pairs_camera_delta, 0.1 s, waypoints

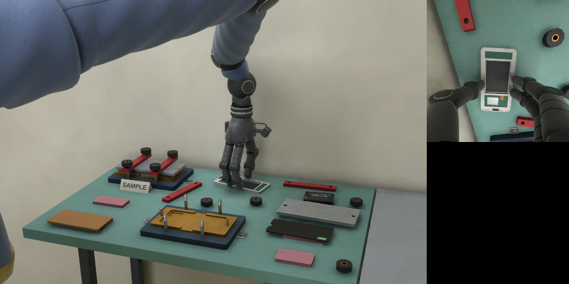R 79 96 1466, 1 95 32, -54 28 -80, 52, tips 0 -38 177, 15 37 178, -15 37 178. Base. Camera 1376, -2 -95 -31

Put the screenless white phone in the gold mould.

position x=+0 y=+0 z=+0 grip=-7 thumb thumb_x=+0 thumb_y=+4 thumb_z=+0 index index_x=+0 index_y=-4 index_z=+0 middle middle_x=+0 middle_y=-4 middle_z=+0 | base forward=+0 left=+0 turn_left=+0.1
